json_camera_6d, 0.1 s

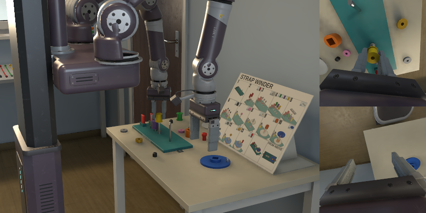R 129 102 1280, 0 96 28, -42 -26 87, 94. L -3 39 1821, 0 96 27, -100 -2 8, 30. Base. Camera 629, 0 -96 -28
{"right": {"position": [0.129, 0.102, 1.280], "rotation": [-0.908, 0.119, -0.403, -0.420, -0.256, 0.871], "gripper": 0.094}, "left": {"position": [-0.003, 0.039, 1.821], "rotation": [-0.086, 0.271, -0.959, -0.996, -0.025, 0.082], "gripper": 0.030}, "base": [0.000, 0.000, 0.000]}

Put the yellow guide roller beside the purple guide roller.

{"right": {"position": [0.129, 0.102, 1.280], "rotation": [-0.908, 0.118, -0.403, -0.420, -0.256, 0.871], "gripper": 0.094}, "left": {"position": [-0.002, 0.043, 1.822], "rotation": [-0.086, 0.272, -0.959, -0.996, -0.024, 0.083], "gripper": 0.000}, "base": [0.000, 0.000, 0.000]}
